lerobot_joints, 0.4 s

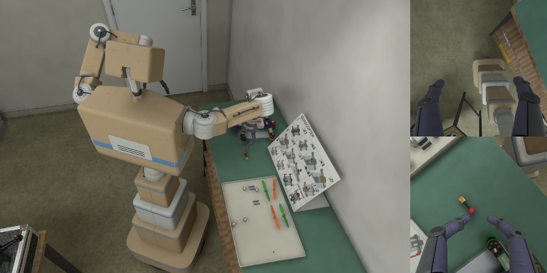R joints 88 47 -118 77 -74 18 44, 325 -411 73, -31 8 -95, 25 97 0, 29, tips 0 -23 146, 0 23 147. L joints 125 12 -117 101 -65 29 -93, 383 144 280, 0 0 -100, 0 -100 0, 126, tips 0 75 146, 0 -74 147. Torso joints 620. Base. Camera -699 -550 1293, 62 23 -75, 33 -94 -1
{"right_j1.pos": 87.6, "right_j2.pos": 46.5, "right_j3.pos": -117.7, "right_j4.pos": 76.6, "right_j5.pos": -74.1, "right_j6.pos": 18.0, "right_j7.pos": 43.8, "right_grip.pos": 23, "right_thumb_x.pos": 0.0, "right_thumb_y.pos": -23.4, "right_thumb_z.pos": 146.3, "right_index_x.pos": 0.0, "right_index_y.pos": 22.7, "right_index_z.pos": 146.8, "left_j1.pos": 124.6, "left_j2.pos": 12.5, "left_j3.pos": -117.3, "left_j4.pos": 100.6, "left_j5.pos": -65.1, "left_j6.pos": 29.2, "left_j7.pos": -93.5, "left_grip.pos": 100, "left_thumb_x.pos": 0.0, "left_thumb_y.pos": 74.5, "left_thumb_z.pos": 146.0, "left_index_x.pos": 0.0, "left_index_y.pos": -74.1, "left_index_z.pos": 146.5, "t1.pos": 620.3, "forward.pos": 0.0, "left.pos": 0.0, "turn_left.pos": 0.0}

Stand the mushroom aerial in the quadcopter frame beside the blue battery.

{"right_j1.pos": 85.5, "right_j2.pos": 29.6, "right_j3.pos": -129.7, "right_j4.pos": 61.9, "right_j5.pos": -77.8, "right_j6.pos": 24.1, "right_j7.pos": 15.1, "right_grip.pos": 24, "right_thumb_x.pos": 0.0, "right_thumb_y.pos": -23.0, "right_thumb_z.pos": 146.4, "right_index_x.pos": 0.0, "right_index_y.pos": 22.9, "right_index_z.pos": 146.9, "left_j1.pos": 124.6, "left_j2.pos": 12.5, "left_j3.pos": -117.2, "left_j4.pos": 100.8, "left_j5.pos": -65.1, "left_j6.pos": 29.2, "left_j7.pos": -93.3, "left_grip.pos": 100, "left_thumb_x.pos": 0.0, "left_thumb_y.pos": 74.5, "left_thumb_z.pos": 146.0, "left_index_x.pos": 0.0, "left_index_y.pos": -74.1, "left_index_z.pos": 146.5, "t1.pos": 620.3, "forward.pos": 0.0, "left.pos": 0.0, "turn_left.pos": 0.0}
